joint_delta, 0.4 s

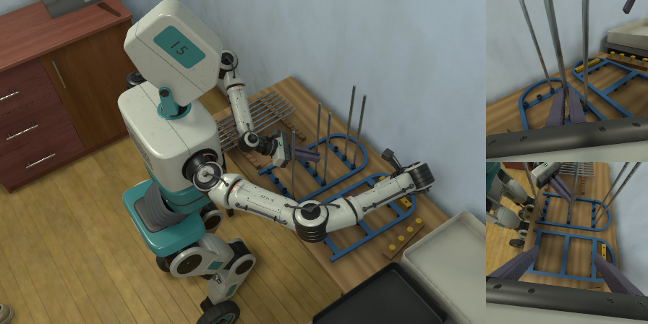R joints 109 68 -107 60 129 -97 -92, 476 -444 957, 2 54 -84, 100 -4 -1, 128. L joints 85 -2 -117 104 7 -71 109, 483 -170 836, 78 -46 -42, -50 -86 0, 10. Torso joints 286. Base. Camera -246 -1008 2189, 29 56 -78, 84 -54 -8

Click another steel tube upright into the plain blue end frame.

R500500500501500501500500 L498505498515494489502513 B500500500
